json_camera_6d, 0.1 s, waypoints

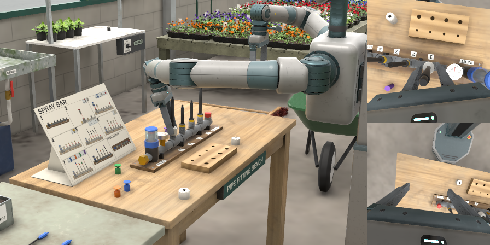R 327 -224 2555, 0 95 31, -44 27 -86, 128. L -46 27 2336, 28 93 24, -21 30 -93, 48. Base. Camera 842, 0 -95 -31
{"right": {"position": [0.327, -0.224, 2.555], "rotation": [0.900, 0.135, -0.415, -0.436, 0.275, -0.857], "gripper": 0.128}, "left": {"position": [-0.046, 0.027, 2.336], "rotation": [0.938, -0.208, -0.278, -0.210, 0.299, -0.931], "gripper": 0.048}, "base": [0.000, 0.000, 0.000]}

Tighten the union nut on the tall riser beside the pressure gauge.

{"right": {"position": [0.327, -0.224, 2.554], "rotation": [0.900, 0.136, -0.415, -0.437, 0.275, -0.856], "gripper": 0.128}, "left": {"position": [-0.045, 0.027, 2.334], "rotation": [0.834, -0.422, 0.356, 0.490, 0.272, -0.828], "gripper": 0.048}, "base": [0.001, -0.001, 0.000]}
